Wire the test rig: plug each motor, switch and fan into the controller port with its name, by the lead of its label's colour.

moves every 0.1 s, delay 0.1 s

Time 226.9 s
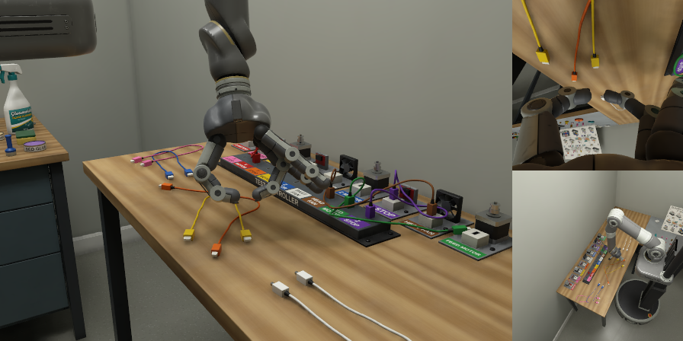C518 R500574438512588454599492510019t500478658i530625657m500520660r470624657e483415471

hold
hold
R499508505493498498500
R498515510487496497500
R497520513484496496500
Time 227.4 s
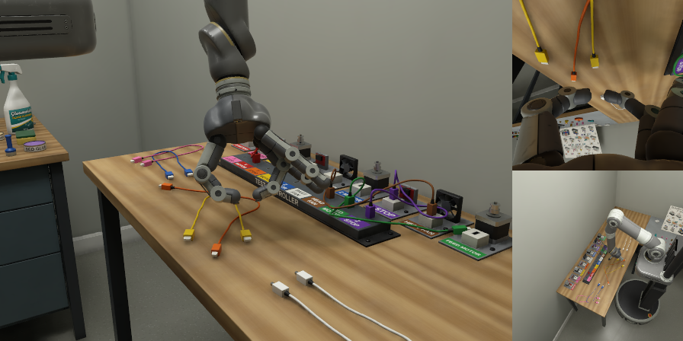C518 R501575438514586451599491511019t500478658i530625657m500520660r470624657e483417474

R497521512485496495500
R498522508488496496500
R499521505492497497500
R499518503
R500514501
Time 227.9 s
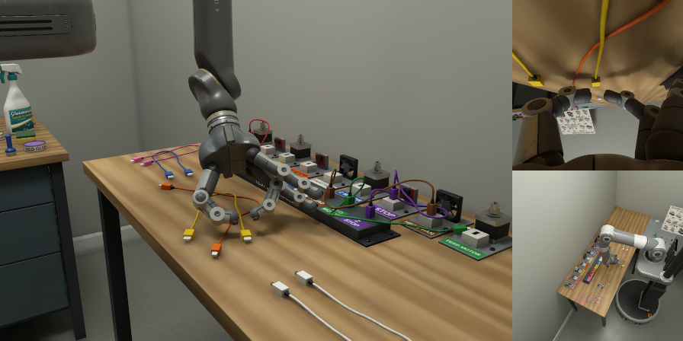C518 R499586443523571433597488521019t500478658i530625657m500520660r470624657e477438492

R500509500500500500500
R500506499
hold
Rt500499501
hold
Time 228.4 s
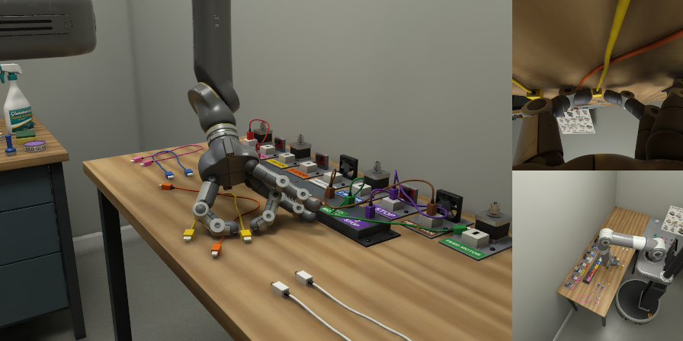C518 R499590443523570432597488521018t500479657i530625657m500520660r470624657e478443493

Rt500503501m500495500
Rt500504501
Rm500495500
Rt500504500m500495500
Rm500495500
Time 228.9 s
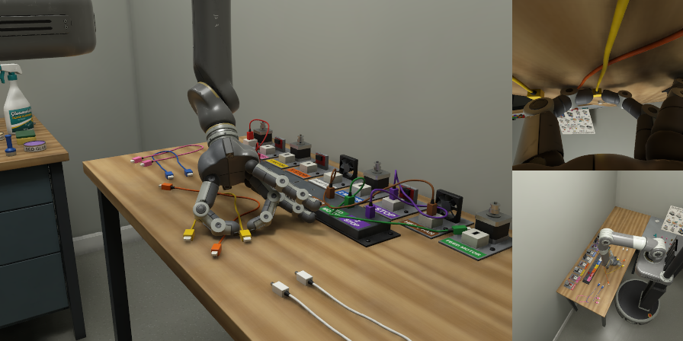C518 R499590443523570433597488521011t500481657i530625657m500516660r470624657e478443493

Rt500501499m500496498
Rt500503499i500497502m500494497r500497502
Ri500496503r500496504
R501499500i500496503r500494505
R501496500t500504498i500493506m500494497r500493505
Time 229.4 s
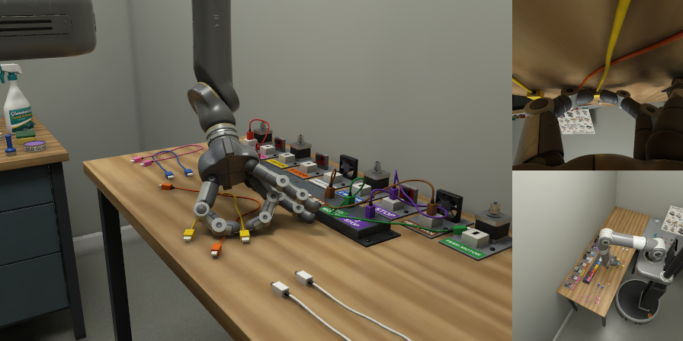C518 R499590443523570433597488521009t500482658i530623658m500514660r470622659e478443493

R501490500t500505498m500493497r500495504
R500483500i500492506m500492496r500494504e500482494
R500480500t500506497i500492506m500491495r500492505e501480492
R500479500i500492505r500492505
R500483500i500492505r500492505
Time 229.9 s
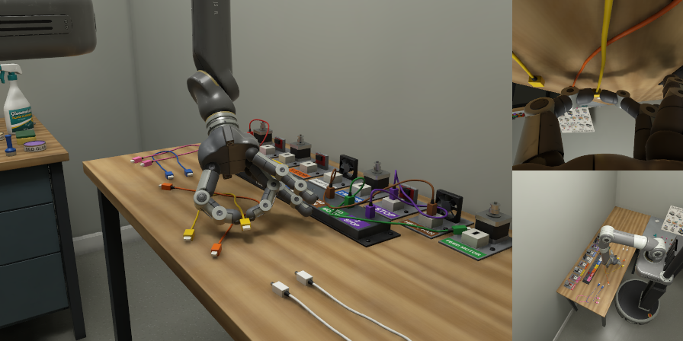C518 R499584443524570433597487521008t500482658i530613666m500513660r470612667e477437491

Ri500492505r500492505
R500499499i500492505r500492505
Ri500492504r500491504
hold
R500497502501497502500i500496502r500495502
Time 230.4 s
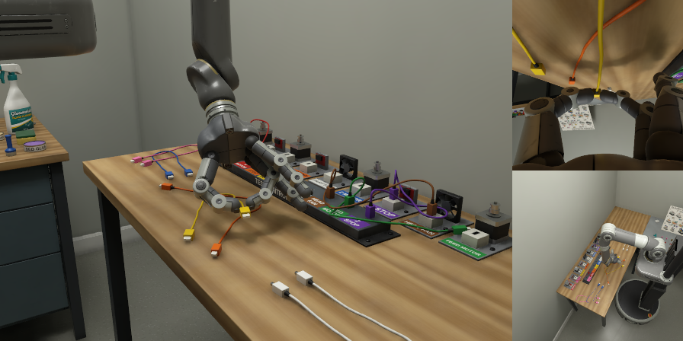C518 R500580443524570433597487521008t500482658i530601674m500513660r470600674e477432490

R500492505502491505500i500496502
R500487510502485510500t500507497i500497501m500490495
R501485516501479517500t500508496m500488494
R503484523499475521500t500509495m500486492
R504485527496473523500t500510494m500484491
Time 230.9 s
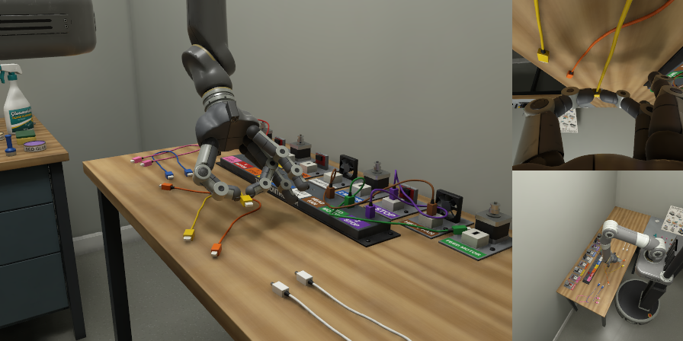C518 R499575448526576440591502541008t500482658i530595676m500514660r470595676e475424487

R504486530494473523500t500511493m500482489
R504487532493472522500t500512493m500481488
R505488532492471521500
R505489533490470520500
R505491533490470518500
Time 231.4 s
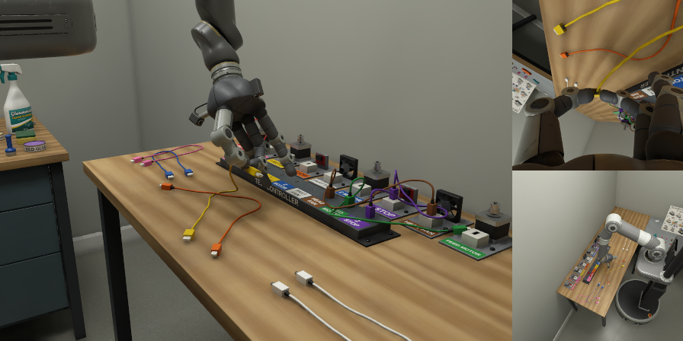C518 R501567464524579444549540577008t500482659i530595676m500513660r470595676e477417480

R505492533490469517500
R506493534491468516500e496503506
R507494533492467515500e496501504
R508495531494467515500
R508497529495468516500
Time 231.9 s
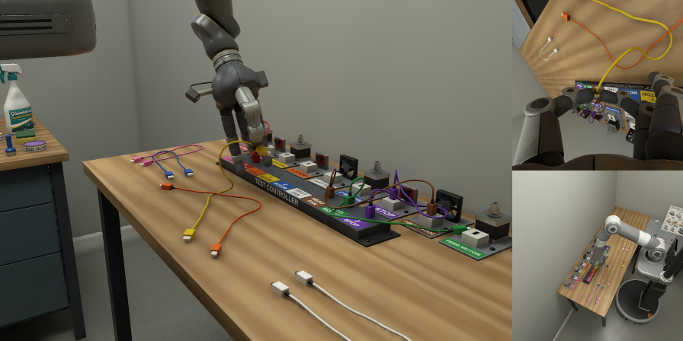C518 R505563483532578446484561578008t500482659i530595676m500513660r470595676e475418483

R509499527495469518500
R510501523494469520500
R510502520494470521500
R510503517492473521500
R509505515490474521500e520517493
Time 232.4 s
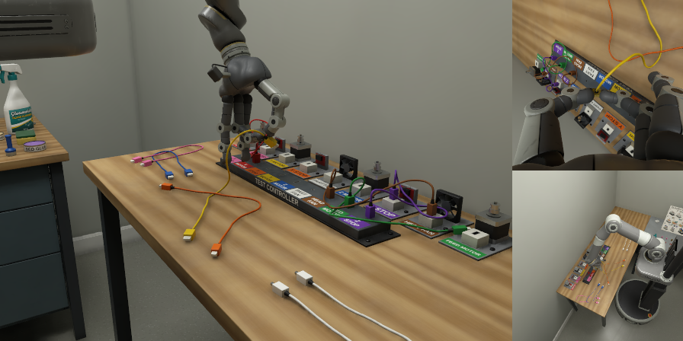C518 R509563497532584457425551543008t500482659i530595676m500513660r470595676e478418480

R509508513488474520500e519523497
R509509511486475519500
R508510510483475519500
R507511510482475517500
R507512508482477514500
